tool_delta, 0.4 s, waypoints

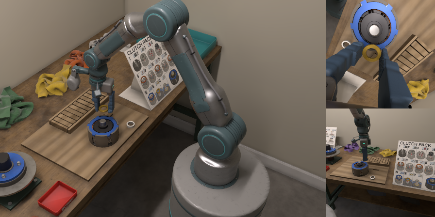R -217 976 1132, -4 100 1, -98 -4 18, 40. Base. Camera 1108, 3 65 76, 100 -5 0

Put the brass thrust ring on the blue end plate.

R545493511500501500490 B500500500
